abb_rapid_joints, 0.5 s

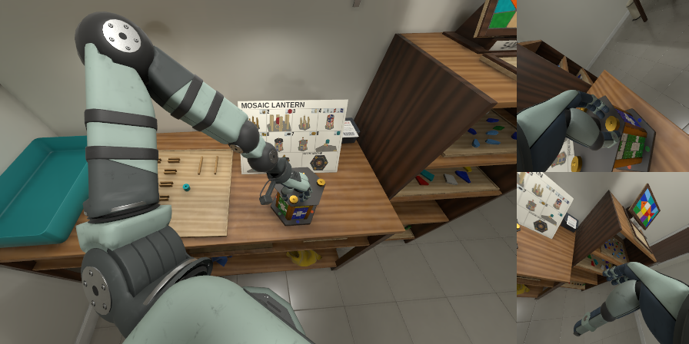R joints 169 53 58 123 79 -21 -25, 403 -252 422, 1 0 -100, 100 0 1, 81, tips 13 -10 103, 18 89 104, 3 90 105, -11 90 102. L joints 140 33 25 131 9 5 -62, 413 109 178, 0 1 -100, -59 81 0, 34, tips 13 -16 104, 19 -63 105, 5 -62 105, -8 -33 55. Torso joints 738. Base. Head 33 53. Camera 115 41 683, 51 33 -80, 55 -84 0
T_ROB_R: MoveAbsJ [169.1,52.8,57.8,123.0,79.0,-21.2,-24.7], vmax, fine, tool0;
T_ROB_R: g_MoveTo 80.6;
T_ROB_R: Set_thumb [12.5,-10.3,103.3];
T_ROB_R: Set_index [17.8,89.0,104.3];
T_ROB_R: Set_middle [3.3,89.6,105.3];
T_ROB_R: Set_ring [-10.6,89.9,102.2];
T_ROB_L: MoveAbsJ [140.3,32.7,25.0,131.1,9.0,4.7,-61.6], vmax, fine, tool0;
T_ROB_L: g_MoveTo 34.3;
T_ROB_L: Set_thumb [12.8,-15.5,104.2];
T_ROB_L: Set_index [19.5,-62.7,105.1];
T_ROB_L: Set_middle [5.0,-62.1,104.7];
T_ROB_L: Set_ring [-8.4,-33.4,54.9];
Set_torso [737.6];
Set_base [0.0,0.0,0.0];
Set_head [33.1,52.7];

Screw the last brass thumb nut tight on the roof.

T_ROB_L: MoveAbsJ [144.9,6.1,32.7,137.9,32.8,23.3,14.3], vmax, fine, tool0;
T_ROB_L: g_MoveTo 34.4;
T_ROB_L: Set_thumb [13.0,-15.2,104.1];
T_ROB_L: Set_index [19.4,-62.9,105.1];
T_ROB_L: Set_middle [5.0,-61.9,104.7];
T_ROB_L: Set_ring [-8.4,-33.5,54.7];
Set_base [0.0,0.1,0.0];
